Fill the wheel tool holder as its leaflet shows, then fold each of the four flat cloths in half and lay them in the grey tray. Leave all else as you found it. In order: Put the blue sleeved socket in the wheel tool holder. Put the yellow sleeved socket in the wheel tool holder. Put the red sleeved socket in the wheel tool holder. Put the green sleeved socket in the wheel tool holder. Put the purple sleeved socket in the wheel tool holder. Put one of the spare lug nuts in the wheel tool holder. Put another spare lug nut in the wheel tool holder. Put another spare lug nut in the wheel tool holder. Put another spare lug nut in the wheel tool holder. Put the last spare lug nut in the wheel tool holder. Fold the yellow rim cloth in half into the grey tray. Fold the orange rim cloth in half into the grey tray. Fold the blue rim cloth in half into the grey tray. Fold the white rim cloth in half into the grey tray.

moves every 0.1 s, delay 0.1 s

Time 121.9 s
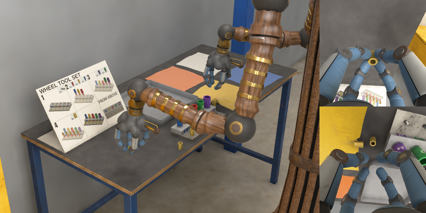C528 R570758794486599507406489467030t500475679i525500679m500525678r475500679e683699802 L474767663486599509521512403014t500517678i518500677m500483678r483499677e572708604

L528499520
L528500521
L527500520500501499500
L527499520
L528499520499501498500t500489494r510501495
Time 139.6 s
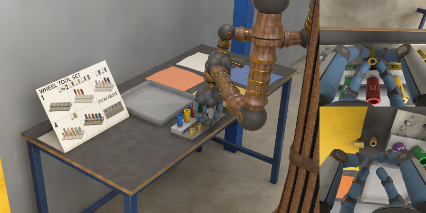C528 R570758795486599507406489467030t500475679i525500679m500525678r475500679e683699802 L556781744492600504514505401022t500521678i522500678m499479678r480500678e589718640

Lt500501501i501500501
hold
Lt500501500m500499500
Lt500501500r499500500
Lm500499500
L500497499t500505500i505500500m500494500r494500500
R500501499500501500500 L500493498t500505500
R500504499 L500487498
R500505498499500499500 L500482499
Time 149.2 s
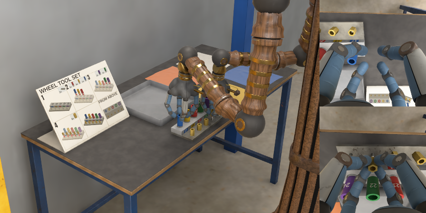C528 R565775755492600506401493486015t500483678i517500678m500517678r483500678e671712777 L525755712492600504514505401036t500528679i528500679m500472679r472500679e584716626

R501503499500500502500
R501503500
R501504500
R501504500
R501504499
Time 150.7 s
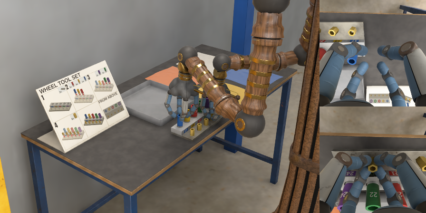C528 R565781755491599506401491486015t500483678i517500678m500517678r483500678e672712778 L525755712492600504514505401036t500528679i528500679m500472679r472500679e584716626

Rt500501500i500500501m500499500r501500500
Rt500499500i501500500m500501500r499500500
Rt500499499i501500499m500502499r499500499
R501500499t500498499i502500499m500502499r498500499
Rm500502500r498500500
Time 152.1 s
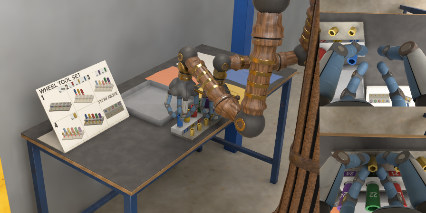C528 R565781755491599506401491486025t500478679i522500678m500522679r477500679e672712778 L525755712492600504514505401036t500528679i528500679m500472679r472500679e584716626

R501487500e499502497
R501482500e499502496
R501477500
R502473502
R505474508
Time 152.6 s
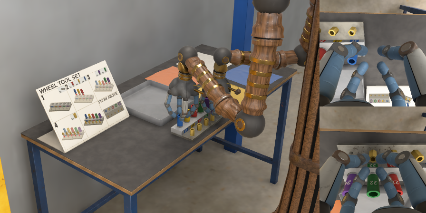C528 R565771755490599505401491486026t500478679i522500678m500523679r477500679e672712778 L525755712492600504514505401036t500528679i528500679m500472679r472500679e584716626

R509480517
R513488523501498500500
R514493526500495499500e513491519
R515495528500490498500e513489521
R515495528500486498500
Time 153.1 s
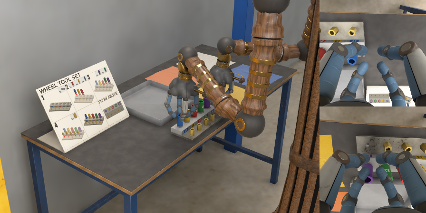C528 R570764765491599506402492482026t500478679i522500678m500523679r477500679e677709785 L525755712492600504514505401036t500528679i528500679m500472679r472500679e584716626

R514495527500483498500
R512495528500483497500
R509496529499483497500
R504496530499483498500
R500495530500483498500
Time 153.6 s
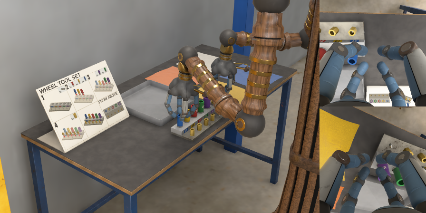C528 R577761783494600503413496450026t500478679i522500678m500523679r477500679e682699801 L525755712492600504514505401036t500528679i528500679m500472679r472500679e584716626

R496494529500483498500
R494495529500483498500
R494495529500483498500
R494495527500484498500
R495495523500487498500
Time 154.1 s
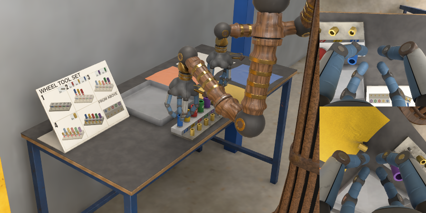C528 R574759799498600501434499425026t500478679i522500678m500523679r477500679e679689815 L525755712492600504514505401036t500528679i528500679m500472679r472500679e584716626

R497496518500490499500
R498497513500492500500
R499498507500495500500
hold
hold
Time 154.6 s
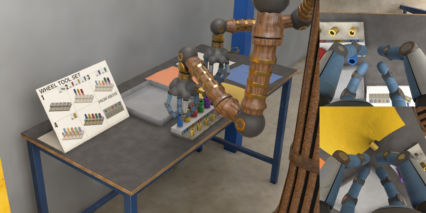C528 R572757807499600500447500415026t500478679i522500678m500523679r477500679e676682822 L525755712492600504514505401036t500528679i528500679m500472679r472500679e584716625

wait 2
Rt500499500i501500501r499500500
Rt500487504i517500506m500513504r483500506
Rt500459509i560500508m500541509r440500508
Rt500443506i592500496m500568505r408500496
Rt500438498i594500480m500566498r407500479
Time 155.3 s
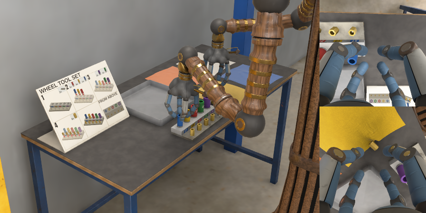C528 R572758807499600500447500415079t500450687i559500688m500548686r441500688e676682822 L525755712492600504514505401036t500528679i528500679m500472679r472500679e584716625

Rt500453492i560500478m500549491
Rt500470492i528500484
Ri510500492r484500489
Ri508500493r488500491
Ri510500492r492500493
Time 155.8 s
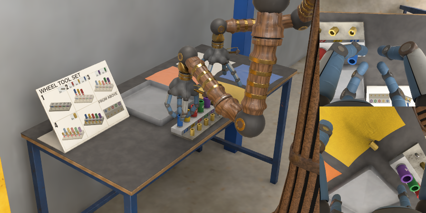C528 R572758807499600500447500415195t500389679i637500665m500609679r359500662e676682822 L525755712492600504514505401036t500528679i528500679m500472679r472500679e584716625

Rt500514500m500494500
Rm500488500
Rt500511500m500488500
Rt500506500m500489500
Rt500505500m500488500
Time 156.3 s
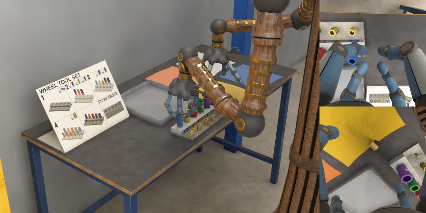C528 R572758807499600500447500415174t500403679i646500658m500597679r359500662e676682822 L525755712492600504514505401036t500528679i528500679m500472679r472500679e584716625

Rt500505500m500488500
Rt500506500m500489500
Rt500507500m500488500
Rt500508500m500488500
Rt500508500m500488500
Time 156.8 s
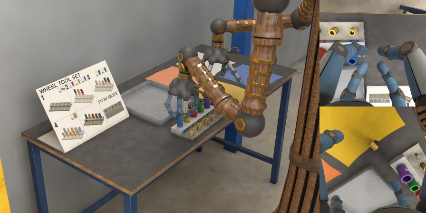C528 R572758807499600500447500415146t500413679i646500658m500579679r359500662e676682822 L525755712492600504514505401036t500528679i528500679m500472679r472500679e584716625

Rt500508500m500488500
Rt500508500m500488500
Rt500508500m500488500
Rt500508500m500488500
Rt500509500m500488500
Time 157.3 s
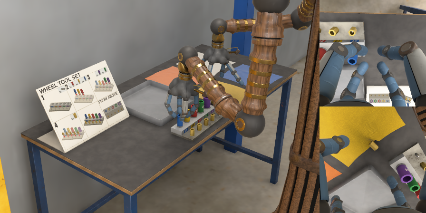C528 R572758807499600500447500415115t500426679i646500658m500561679r359500662e676682822 L525755712492600504514505401036t500528679i528500679m500472679r472500679e584716625

Rt500511500m500488500
Rt500512500m500488500
Rt500513500m500488500
Rt500513500m500487500
Rt500513500m500487500
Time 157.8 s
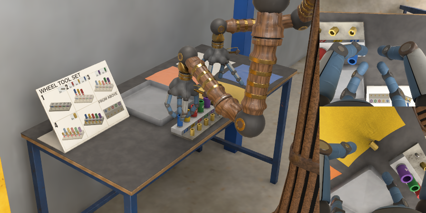C528 R572758807499600500447500415079t500444679i646500658m500543679r359500662e676682822 L525755712492600504514505401036t500528679i528500679m500472679r472500679e584716625

Rt500513500m500494500
Rt500514499m500494499
Rt500514499
Rt500502499m500495499
Rt500503498i498500502m500491497r497500498
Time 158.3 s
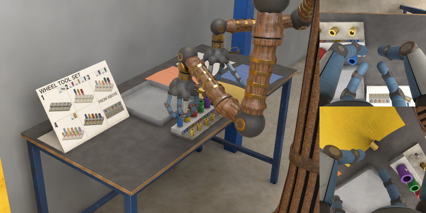C528 R572758807499600500447500415046t500466679i646500658m500532679r359500662e676682822 L525755712492600504514505401036t500528679i528500679m500472679r472500679e584716625

Rt500504500i500500499m500500501r495500495
Rt500504500i499500500m500498499r496500496
Rt500506498i497500502m500494497r502500501
R501500499t500501501i504500497m500503501r498500498
Ri505500496
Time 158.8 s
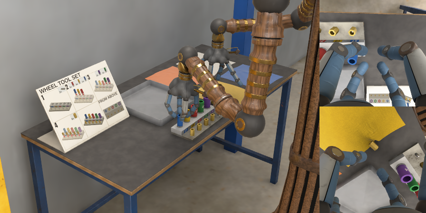C528 R572758807499600500447500415035t500470677i639500664m500525676r357500660e676682822 L525755712492600504514505401036t500528679i528500679m500472679r472500679e584716625

Ri505500496
Ri505500496
R500500499
hold
hold
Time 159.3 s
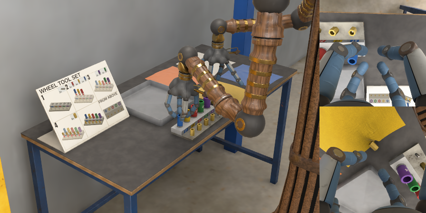C528 R572758807499600500447500415042t500469679i644500659m500531679r355500658e676682822 L525755712492600504514505401036t500528679i528500679m500472679r472500679e584716625

hold
R501500499500500499500
hold
R500500499
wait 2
R501500499
hold
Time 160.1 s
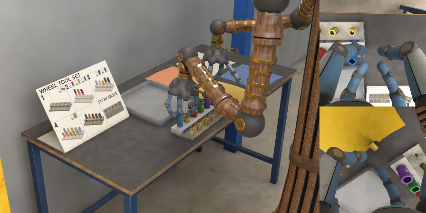C528 R572758807500600500447500415042t500469679i644500659m500531679r355500658e675682822 L525755712492600504514505401036t500528679i528500679m500472679r472500679e584716625

hold
R500500499
hold
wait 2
R501500499
hold
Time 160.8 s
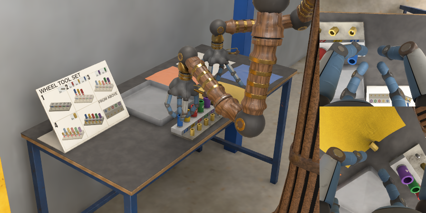C528 R572759807500600500447500415042t500469679i644500659m500531679r355500658e675682822 L525755712492600504514505401036t500528679i528500679m500472679r472500679e584716625

hold
hold
R500501499
R500503499
R501505499
R501506499
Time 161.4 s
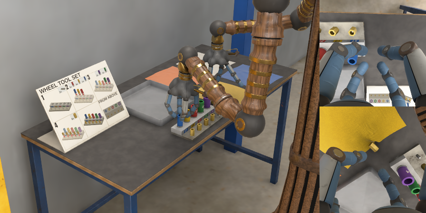C528 R572760807500600500447500415042t500469679i644500659m500531679r355500657e675683821 L525755712492600504514505401036t500528679i528500679m500472679r472500679e584716625

R500508499
R500510498
R501512499
R501511499
R500511499
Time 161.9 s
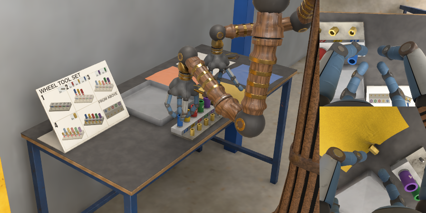C528 R572766807500600500447500415042t500469679i644500659m500531679r355500657e675684820 L525755712492600504514505401036t500528679i528500679m500472679r472500679e584716625

R501511499
R501511498
R500511498
R500511499
R501511499
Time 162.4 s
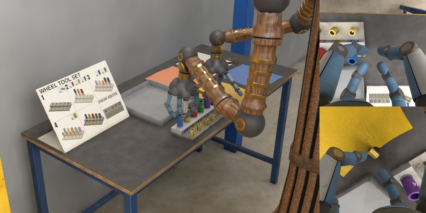C528 R572773807500600500447500415042t500469679i644500659m500531679r355500657e674686818 L525755712492600504514505401036t500528679i528500679m500472679r472500679e584716625

R501509499
R501507499
R500505499500499500500
R500504499
hold
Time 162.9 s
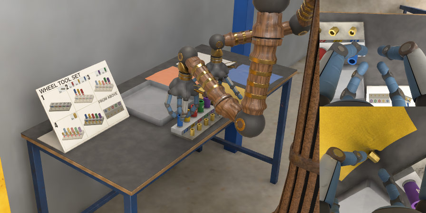C528 R572777807500600500447500415042t500469679i644500659m500531679r354500657e674687817 L525755712492600504514505401036t500528679i528500679m500472679r472500679e584716625

hold
hold
R501501499
R501502499
R501504499501500500500
R501506499
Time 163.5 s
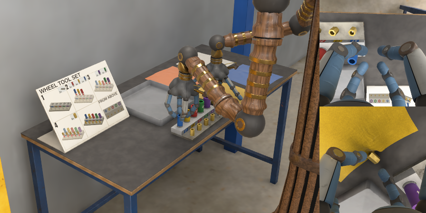C528 R572778807500600500447500415042t500469679i644500659m500531679r354500657e674688817 L525755712492600504514505401036t500528679i528500679m500472679r472500679e584716625

R500507498
R500508498501500500500
R501509498
R501509499501501500500
R501507500
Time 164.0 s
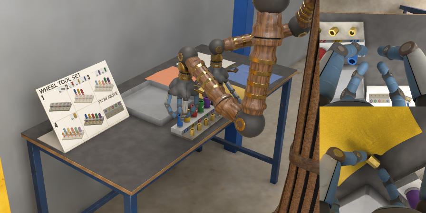C528 R572783806501600501447502415042t500469679i644500659m500531679r354500657e673689815 L525755712492600504514505401036t500528679i528500679m500472679r472500679e584716625

R501506499501500500500
R500504499
R500503498
hold
R501500499
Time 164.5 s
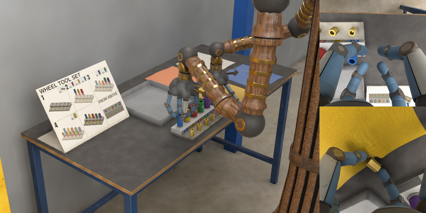C528 R572786806501600502447502415041t500469679i644500659m500530679r354500657e672690814 L525755712492600504514505401036t500528679i528500679m500472679r472500679e584716625

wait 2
Rt500506500m500495500
Rt500512500m500489500
Rt500512500m500488500
Rt500503498m500495498
Rt500507497i499500501m500491496r503500503
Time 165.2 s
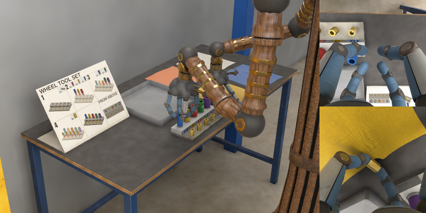C528 R572786806501600502447502415025t500479680i644500659m500523680r354500657e672690814 L525755712492600504514505401036t500528679i528500679m500472679r472500679e584716625

Rt500509496i494500505m500488494r507500506
Ri491500507r508500506
Ri491500507r508500506
Ri492500506r508500506
Ri492500505r508500505
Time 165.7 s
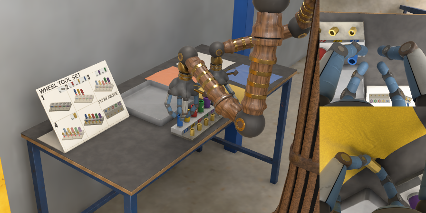C528 R572786807501600502447502415022t500481679i635500667m500522679r363500665e672690814 L525755712492600504514505401036t500528679i528500679m500472679r472500679e584716625

Ri493500504r508500505
Ri494500503r508500505
Ri493500504r508500505
Ri492500504r508500504
Rr508500504
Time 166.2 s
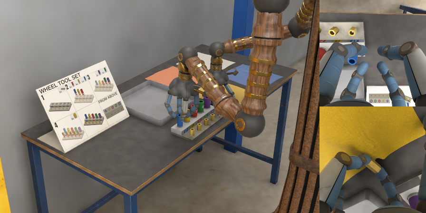C528 R572786807501600502447502415022t500481679i624500673m500522679r376500673e672690814 L525755712492600504514505401036t500528679i528500679m500472679r472500679e584716625

Ri495500502r507500504
Ri496500502
hold
R501498499
R501496499
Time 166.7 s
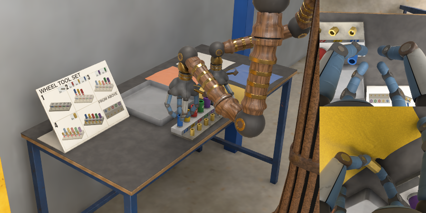C528 R572786807501600502447502415022t500481679i616500677m500522679r384500677e672690814 L525755712492600504514505401036t500528679i528500679m500472679r472500679e584716625

R501495500
R500493500
R500492499
R501491499
R501491500
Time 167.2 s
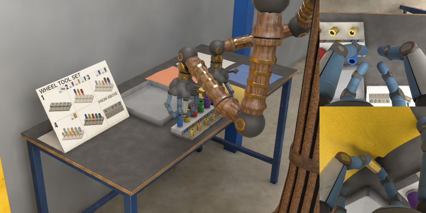C528 R572783807501600502447502415022t500481679i616500677m500522679r384500677e673689815 L525755712492600504514505401036t500528679i528500679m500472679r472500679e584716625

R501492500
R501493500
R500494500
R500495499
hold
